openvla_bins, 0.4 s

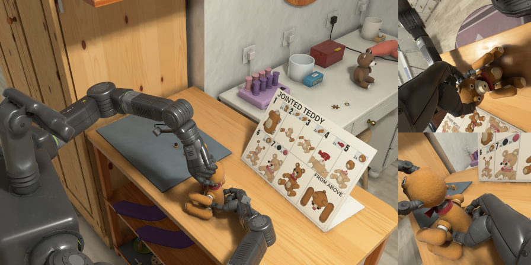R 63 218 1343, -80 6 59, 46 -57 68, 28, tips 21 18 124, 15 77 126, 7 45 63, -10 43 55, -22 42 51. L 38 121 1271, 61 40 68, 8 -89 45, 36, tips 14 -11 124, 15 -80 125, 7 -45 64, -10 -43 57, -21 -42 51. Base. Camera 1028, -1 -80 -61

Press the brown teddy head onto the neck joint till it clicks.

128 128 128 128 128 128 35 129 131 127 128 128 128 128 128 128 128 128 128 128 128 128 128 134 132 128 128 128 55 129 121 123 129 133 124 128 127 127 128 128 128 128 128 127 128 128 128
